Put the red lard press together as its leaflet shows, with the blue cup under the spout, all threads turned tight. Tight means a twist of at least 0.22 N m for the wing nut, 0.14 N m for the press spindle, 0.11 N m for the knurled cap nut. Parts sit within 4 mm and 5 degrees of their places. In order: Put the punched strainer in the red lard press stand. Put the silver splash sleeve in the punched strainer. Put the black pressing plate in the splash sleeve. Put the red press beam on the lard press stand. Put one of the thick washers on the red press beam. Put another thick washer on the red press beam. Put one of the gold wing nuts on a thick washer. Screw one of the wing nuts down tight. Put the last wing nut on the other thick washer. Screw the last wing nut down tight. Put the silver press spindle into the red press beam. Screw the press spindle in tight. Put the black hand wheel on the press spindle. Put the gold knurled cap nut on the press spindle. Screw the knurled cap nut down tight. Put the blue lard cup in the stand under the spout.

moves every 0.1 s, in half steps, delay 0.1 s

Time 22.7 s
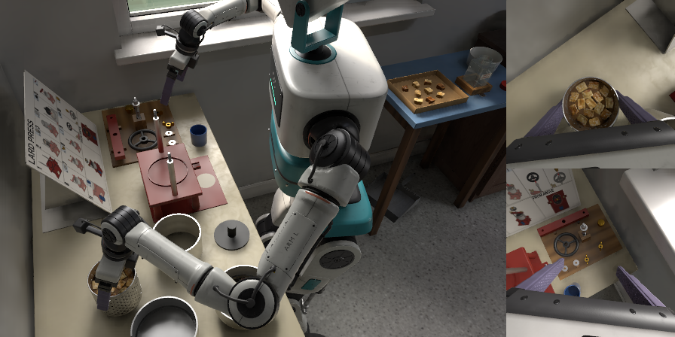C546 R441710545467594508524500597128e514650595 L426736383473596504511499599109e510677345

L498438508500504502500
L505408520498508500500
L508400540498510500500
L512408561500512500500
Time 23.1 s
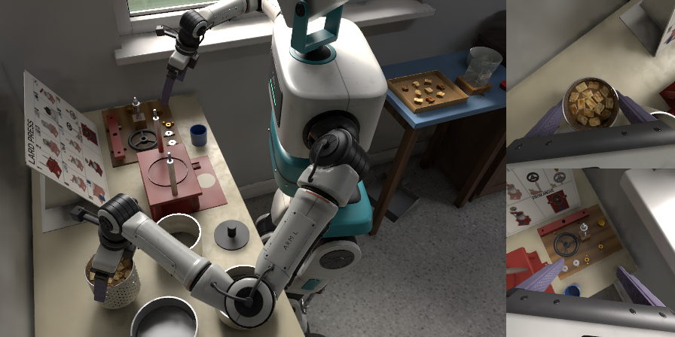C546 R441710545467594508524500597128e514650595 L426725385473596504514500599109e508674345

L515416577500516498500
L517416581500518498500
L517416581500518500500
L517418579500518500500e453446521
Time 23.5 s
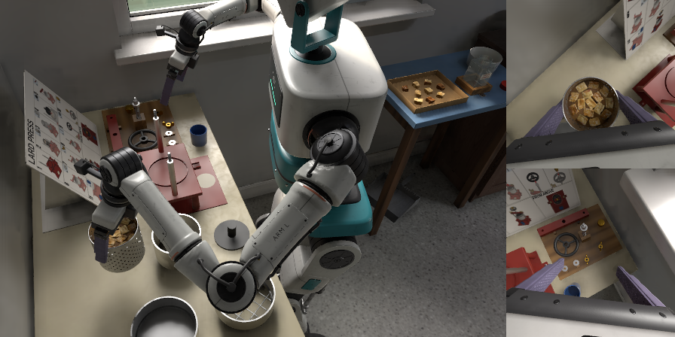C546 R441710545467594508524500597128e514650595 L429706400475597506525501597109e499669350

L517418581502520500500e455420515
L517418579502520500500e457412519
L517418581500522500500e461406522
L517418581500522500500e464412532
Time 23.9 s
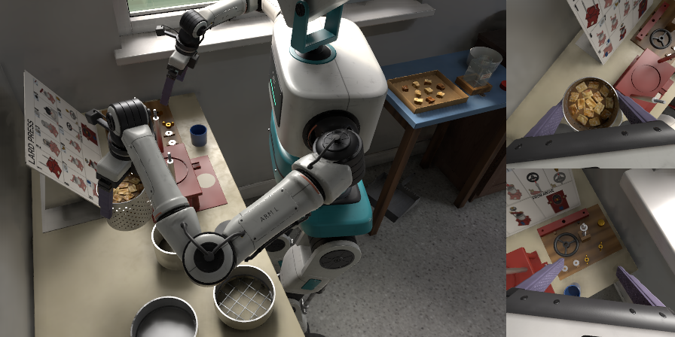C546 R441710545467594508524500597128e514650595 L433689417476597510539500592109e489654354

Re500496500 L517418581502520500500e468418540
L517420581502522500500e471426548
L517422583500522500500e475424554
L519428587500520500500e478434559
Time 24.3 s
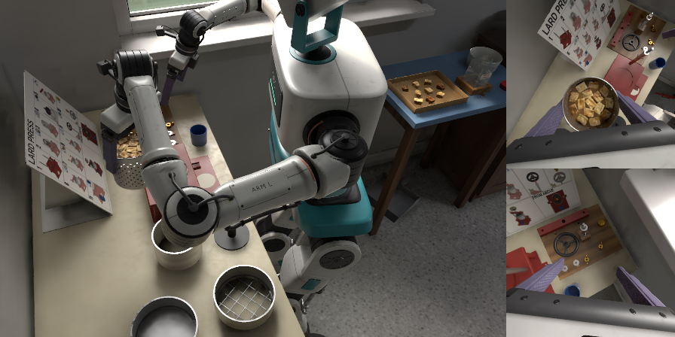C546 R441710545467594508524500597128e514650595 L437672435479597514554500584109e481636363

L520440593502520502500e478452565
L520454595502520502500
L518480589502518502500
L517512579502516502500
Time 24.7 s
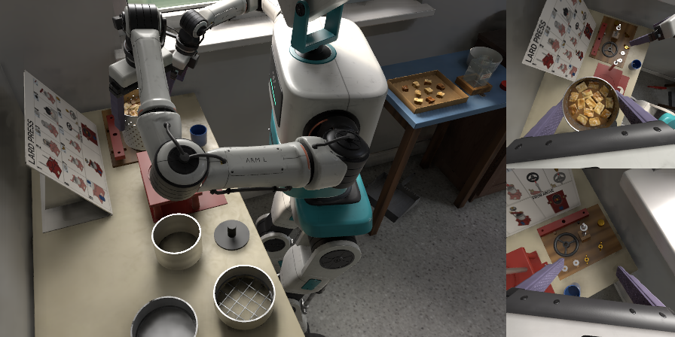C546 R441710545467594508524500597128e514649595 L442660455481597517566500575109e476624378

L514546563502514502500
L511574547502514502500
L508594534502514500500
L507604522500516500500
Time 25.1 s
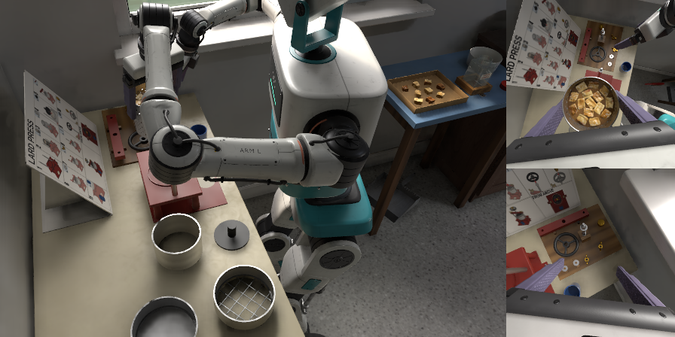C546 R441710545467594508524500597128e514649595 L445669470482596520574500567109e474629387

L505608512500514500500
L502608504500510500500
L502602500
L502592500500502500500
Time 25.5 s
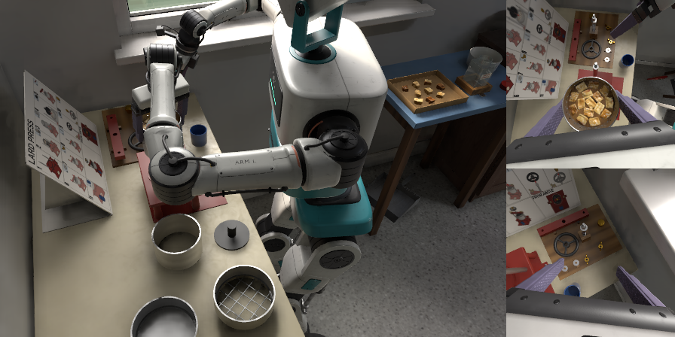C546 R441710545467594508524500597128e514649595 L446693473484596522581500559109e473642386

L502572498
L500550498
L500528498
hold
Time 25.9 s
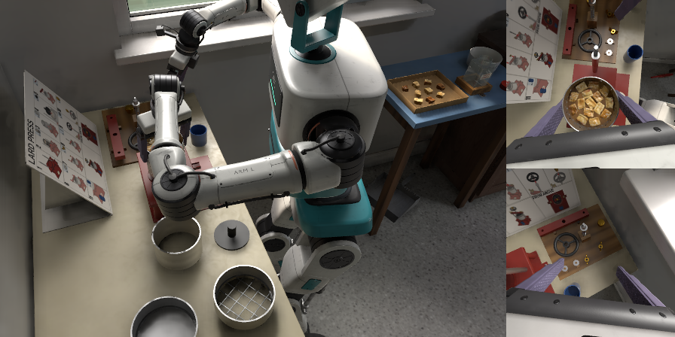C546 R441710545467594508524500597128e514649595 L446710473484596522581500559109e474651385

L502498500
hold
hold
L500500502
L500504504
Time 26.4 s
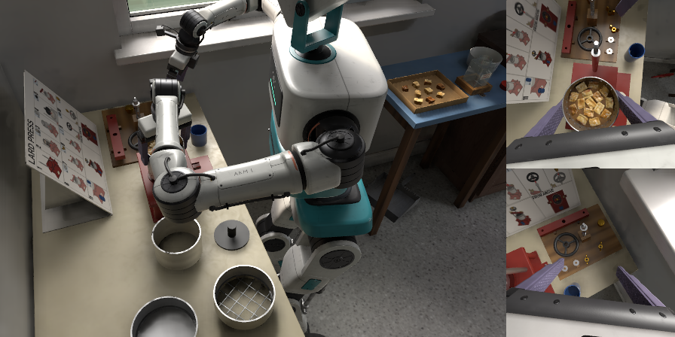C546 R441710545467594508524500597128e514649595 L446712473484596522581500559109e474652385

L500508502
L500508500
L500508500
L500506500
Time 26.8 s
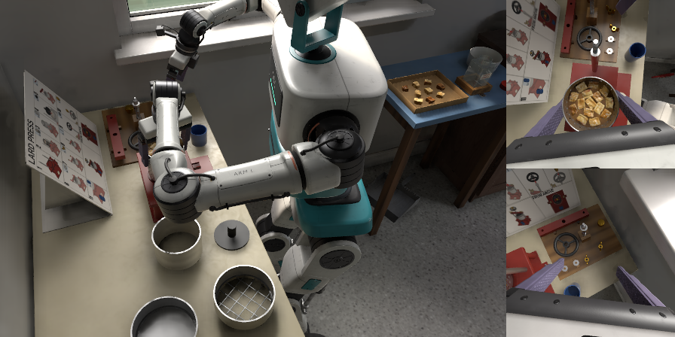C546 R441710545467594508524500597128e514649595 L446714474484596522581500559109e474653386

L502502500
hold
hold
hold
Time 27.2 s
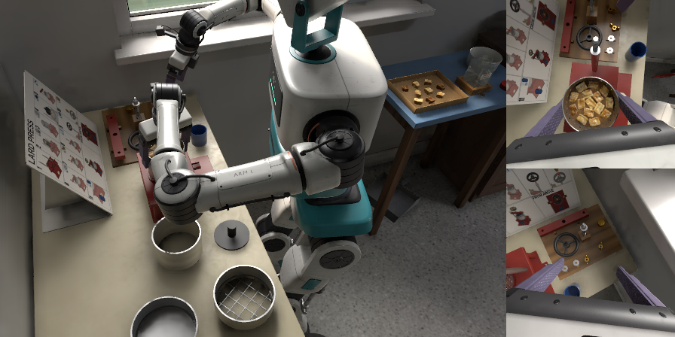C546 R441710545467594508524500597128e514649595 L446716474484596522581500559109e474654386

L500502500500500500514
hold
hold
hold
hold
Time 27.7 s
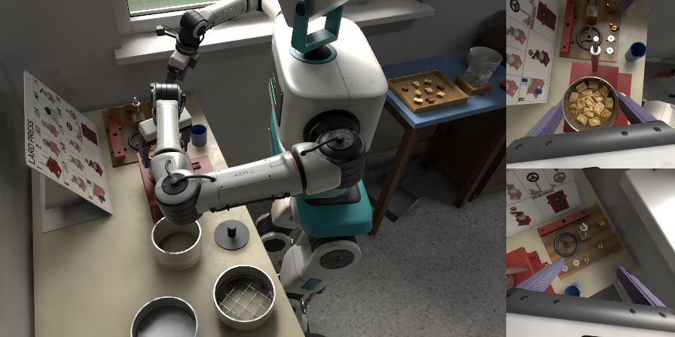C546 R441710545467594508524500597128e514649595 L446716474484596523581500559119e474654385

hold
L502490496
L506474494
L507450488500500500504
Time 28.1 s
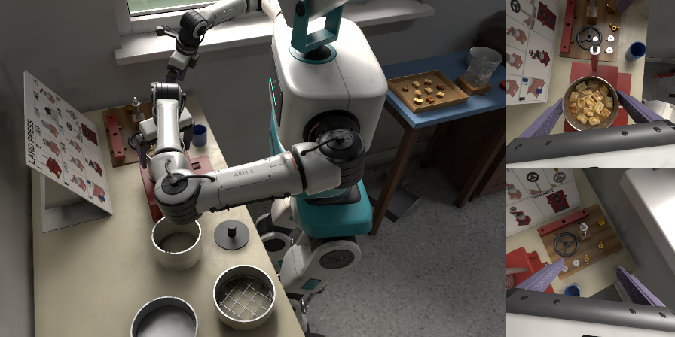C546 R441710545467594508524500597128e514649595 L446714473484596522581500559123e474653385

L513426483500498500500
L518422473500492500500
L524436462498478498500
L531468448498464496500
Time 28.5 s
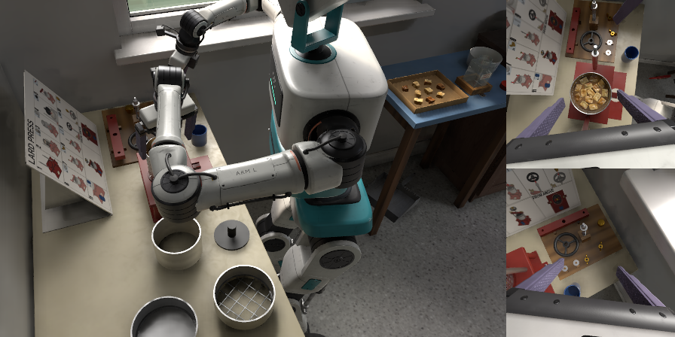C546 R441710545467594508524500597128e514649595 L449699468483596522578500563127e474647381

L538506430496450494500
L543530417496440494500
L545540415496434496500
L545540415498430498500
